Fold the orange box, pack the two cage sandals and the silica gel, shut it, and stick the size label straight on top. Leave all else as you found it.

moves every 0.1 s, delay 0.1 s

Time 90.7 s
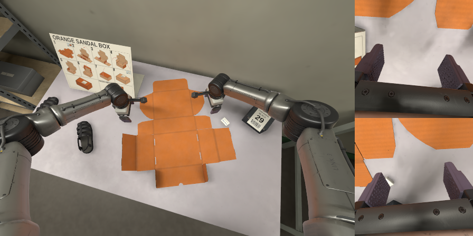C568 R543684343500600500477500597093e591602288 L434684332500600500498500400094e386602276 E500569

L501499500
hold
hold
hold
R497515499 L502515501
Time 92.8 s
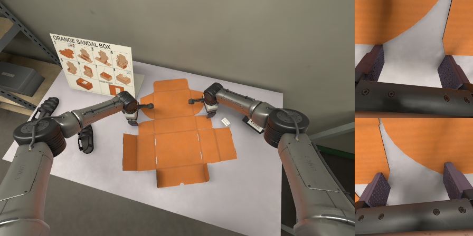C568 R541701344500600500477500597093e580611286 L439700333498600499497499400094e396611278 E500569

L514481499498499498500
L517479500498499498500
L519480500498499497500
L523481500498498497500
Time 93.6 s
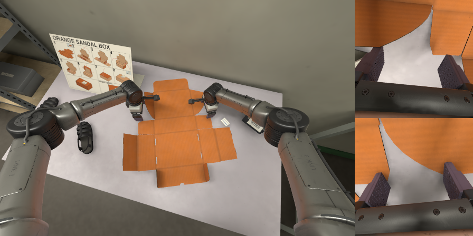C568 R540701344500600500477500597093e580611286 L452685334500600494502494400094e399606283 E500569

L529499500499497500500
L529501501499497500500
L528504501500497500500
L527511501501496500500e525505506
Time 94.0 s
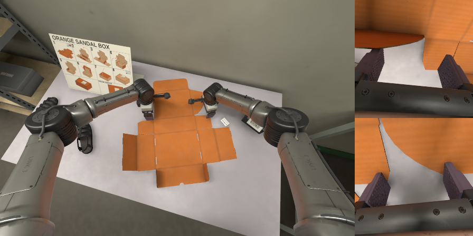C568 R541701344500600500477500597093e580611286 L465685335501600493507493400094e409608286 E500569

R497508496 L525517500503496500500
R497503496 L519522500504497501500
R498498496 L513523499504498501500
R506493497 L507515499503499500500
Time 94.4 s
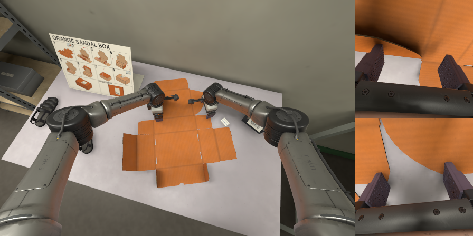C568 R540700343500600500477500597093e580611287 L474693335500600498512498401094e419612287 E500569

R516490501
R521496504 L501502501
R518504503 L501503500
R511506500 L500503499
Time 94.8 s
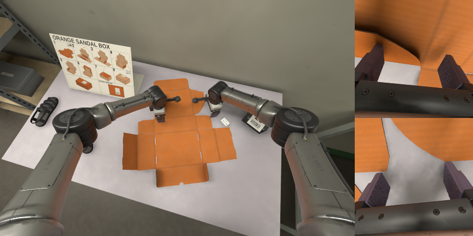C568 R547699344500600500477500597093e585610285 L475695335500600500512499401094e420613287 E500569

hold
hold
hold
R499504500 L501507500
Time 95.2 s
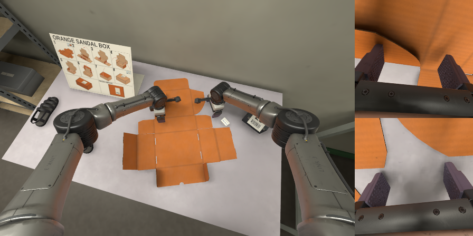C568 R548700344500600500477500597093e586610285 L475695335500600499512499401094e420613287 E500569

R499507500 L502513500
R498506499 L502513499
R497502499 L501508500
R494502499
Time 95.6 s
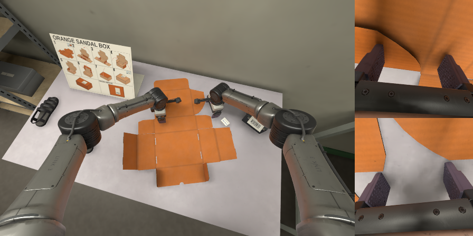C568 R548701344500600500477500597093e584611285 L476699336501600501513500401093e422615286 E500569

R492502498 L499507497
R488502497500499500500
R485502497500499501500
hold
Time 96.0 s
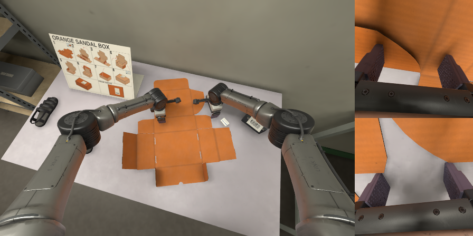C568 R547701344502600500476500597094e583611285 L475699336501600502513502401094e421615286 E500569

R486502497
R487497497
R487492497498499502500 L501506495
R487485498498499501500
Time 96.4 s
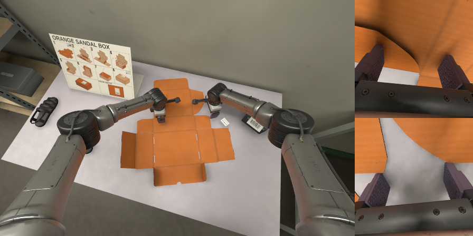C568 R546700343502600500477501597094e583611285 L475699337500600502514502401094e421615286 E500569

R487481498498500501500
R485480498497500502500e501488506
R482480497497501502500e499488507
R479482497498501502500
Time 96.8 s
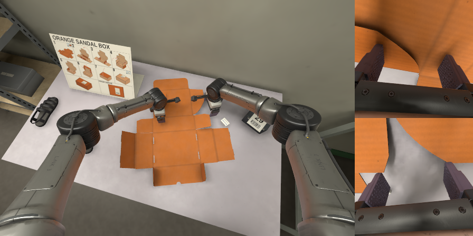C568 R544692343503600496478504597093e585607287 L474699337500600502515502401094e421615286 E500569

R481484497498502501500
R481486496498503500500
R476488496498503500500
R473493495499503500500
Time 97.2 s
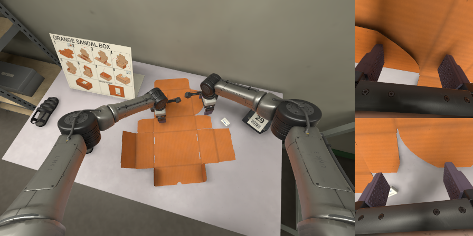C568 R532685342501600493482507598093e581604290 L475699336501600502513502401094e422615286 E500569

R472498495500503500500
R471502494500503500500 L501502495
R472505495500503500500 L501497495
R473511495501504500500e477505502 L499491496
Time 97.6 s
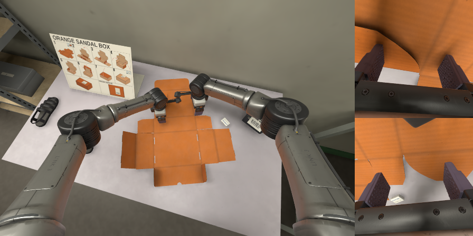C568 R520685340501600493486507599093e573605291 L476698335500600500513500401094e421615286 E500569

R474518497503504500500 L496487499
R478522498503503500500 L496491501
R484524497503502501500
R491522498503501501500
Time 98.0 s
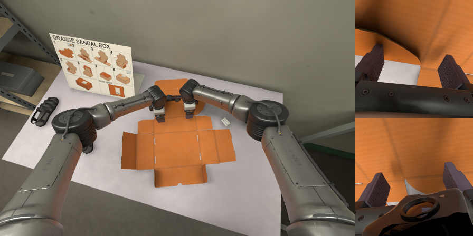C568 R511694339500600497491503600093e563610290 L474694335500600500512500401094e419613287 E500569

R496518499503500500500
R498510500
hold
hold
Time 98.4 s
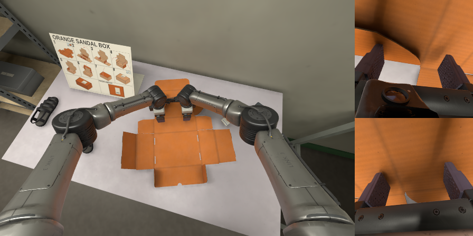C568 R509699339500600499491501600093e560613289 L474695335500600499512499401094e419613287 E500569

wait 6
R500499500
R501493500500499500500 L501500500500501500500
R503484501 L501497500501502500500
R507473502501499500500 L497484500
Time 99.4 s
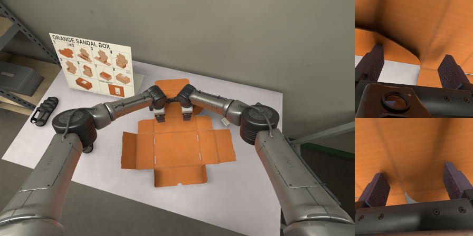C568 R509696339500600499490501599093e563611290 L475694335500600500511500401094e419613287 E500569

R510467502 L491471500e481482504
R511469501 L489470500
R510473501499501500460 L490476500499500500466
R513473501499507500460e519482504 L491478499499497500500
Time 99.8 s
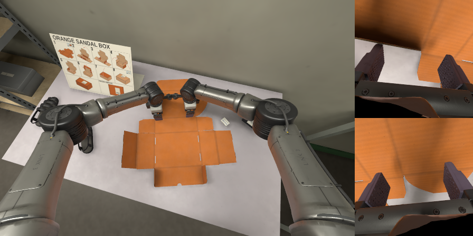C568 R514684339500600501490499599093e572604292 L471684335500600501511501401094e411607288 E500569

R515469503500514500460 L490476501500492500500
R515470506500524500460 L490481507500482500500
R512475505499532500467 L494491509500474500500
R511478504500537500500 L496497509499470500500
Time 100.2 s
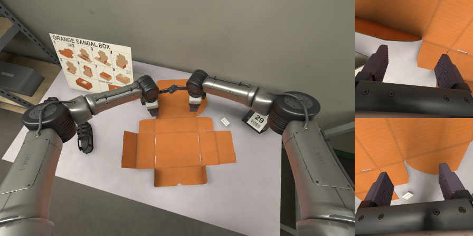C568 R519673341500600500510500600074e579598293 L468676336500600501524500403076e407604288 E500569

R512479505500537500500e512490500 L497498510499470500500
R511478506500537500500e511489500 L497497512500469500500
R511477506500537500500e511490500 L496497512500469501500
R511478504500537500500e511492499 L496498511500469501500e505499502
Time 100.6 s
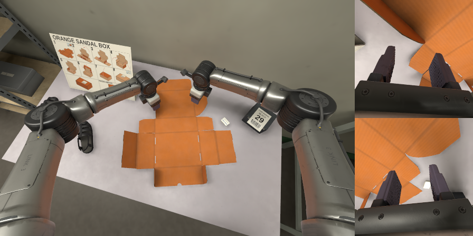C568 R524662343500600500566500575050e585593293 L466674341500600500569500427060e409605288 E500569

R512479505500537500500e510492499 L497498511500469500500e505499502
R512478506500537500500e509491499 L497497511501469500500e505500502
R512478506500537500500e509492499 L496498511500469500500
R511478505500537500500e509491499 L496498511500469500500
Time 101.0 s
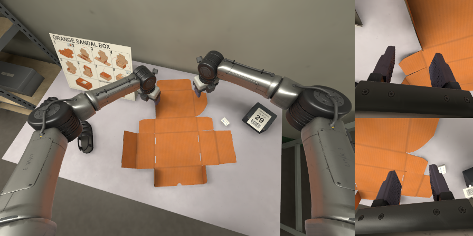C568 R529654345500600500593500536050e589591292 L464674345500600500592500460060e410605288 E500569

R510479504499536500500 L497498511500470500500
R509482504500530500500 L498497509500475500500
R507488503500521500500 L498498506500482500500
R503495501500511500500 L499500503500491500500
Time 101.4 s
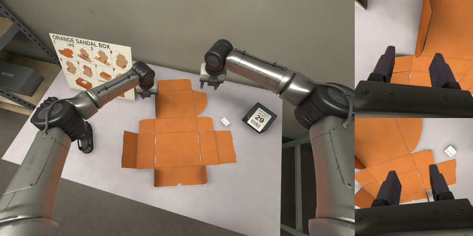C568 R533644347500600500598500482050e593587292 L463672350500600500600500505060e413605289 E500569

L499501501
R500500500
hold
R500501500500499500540 L500500499500501500534
R502506499500492500540 L499500497500507500500
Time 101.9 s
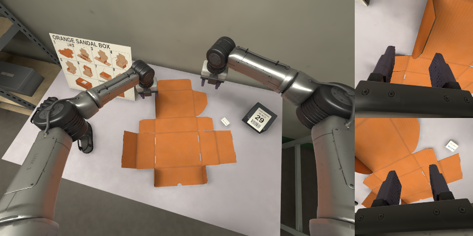C568 R534643347500600500597500476050e593587292 L463672351500600500599500510060e413606289 E500569

R504512498500483500540 L498499495500514500500
R506519497500474500540 L496499492500523500500
R507524496500466500500 L496498490500530500500
R508527495500462500500e504507496 L495498490500533500500e487493498
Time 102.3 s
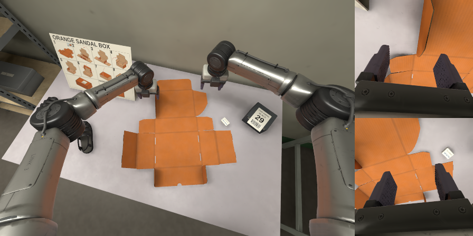C568 R536649347500600500600500505076e594590290 L462672348500600500599500484086e409605288 E500569

R508528495500462500500e503506496 L495498490500534500500e487492499
R508527496500462500500e503508496 L495498490500534500500
R508527496500462500500e502509496 L495499489500533500500
R509527495500461500500e502509496 L494499489500533500500
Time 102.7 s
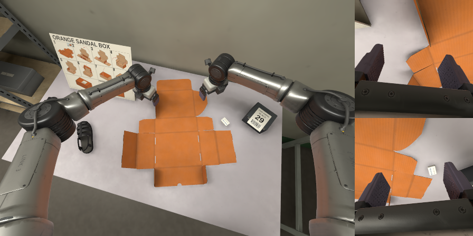C568 R539661345500600500581500558093e595593289 L460671344500600500579500439094e404602287 E500569

R508527495500461500500e501509496 L492501489500533500500
R508527496500462500500e501508496 L483507490500534500500
R508527496500462500500 L472516490500534500500
R508527495500462500500 L464523489500533500500
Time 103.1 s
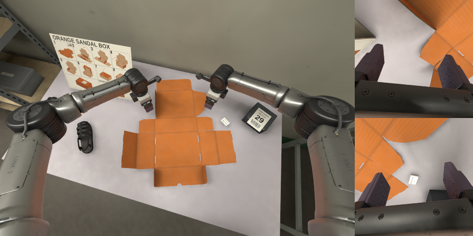C568 R543673343500600500537500593093e595597287 L454673339500600500540500408094e397601284 E500569

R508526495500463500500 L461525489500532500500
R507522496500469500500 L466522491499527500500
R504515498500478500500 L475515495500519500500
R502507500500489500500 L487508498500510500500
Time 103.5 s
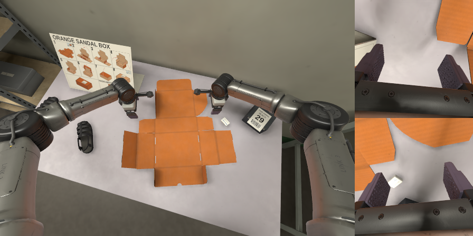C568 R546683341500600500488500599093e595601286 L439683335500600500498500400094e390603279 E500569

L496503499
hold
R500500500500500500500
hold
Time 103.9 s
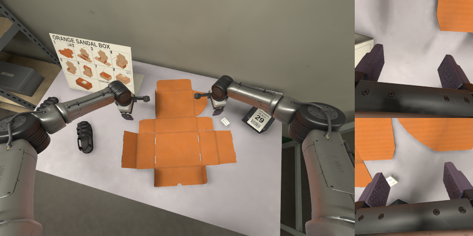C568 R546684341500600500482500598093e594601286 L437684335500600500492500400094e389603278 E500569

R500502500 L501502500
R497514500 L503515501
R494527499 L504529501
R493534498 L505536499
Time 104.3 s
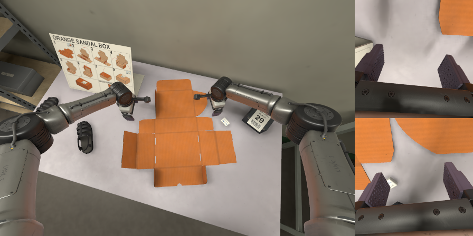C568 R545690341500600499482501598093e591605286 L438690335500600500492500400094e392607279 E500569

R494534499e480517500 L504534499e518516502
R496525500 L503521500
R498515501
R500509501501500500500
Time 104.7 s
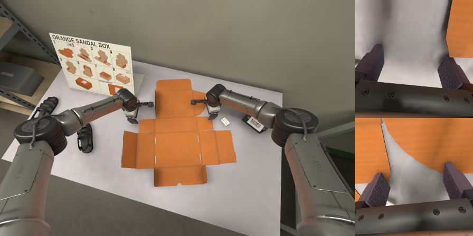C568 R543700340500600499482501598093e585610286 L439700335500600500492500400094e397611279 E500569

R500508499
hold
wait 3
L498500499
hold
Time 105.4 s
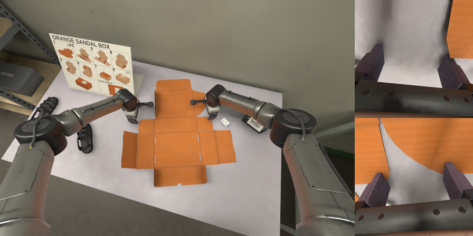C568 R543701341500600500482500598093e584611285 L439700335500600500492500400094e397611279 E500569

hold
hold
L499503500
L500505500
L502505499
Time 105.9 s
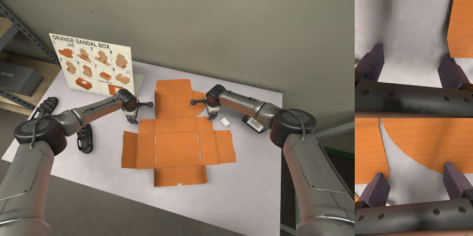C568 R543701341500600500482500598093e584611285 L439700335500600500492500400094e397611279 E500569

L504502499
L506502499
L509502499
L510502499500501500500
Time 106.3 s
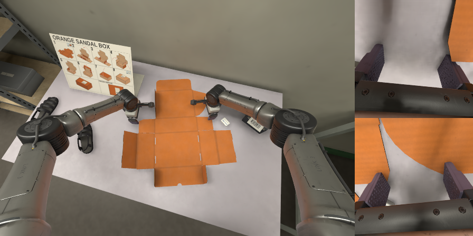C568 R543701341500600500482500598093e584611285 L441701335500600500493500400094e399612279 E500569

L511502499
L511502499
R500508498
L510497499499499499500
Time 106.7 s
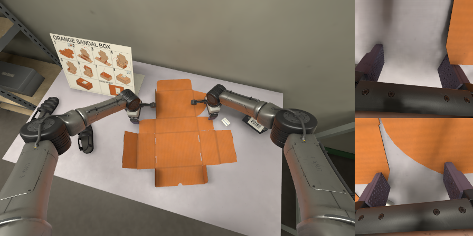C568 R544701341500600500482500598093e585611285 L442701335499600500491500400094e400612280 E500569

L510492499498499499500
L511486500
L511483500498498499500
L511482500498497499500
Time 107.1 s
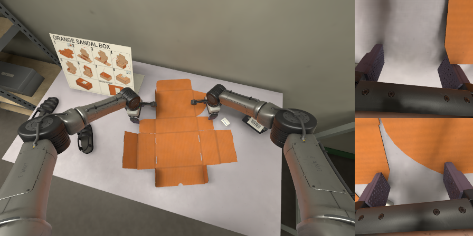C568 R543701341500600500481500598093e585611285 L444696335499600498490498401094e399610281 E500569

L511481500498496500500
L513482500498496500500
L516482501498497500500
L519485500498497500500
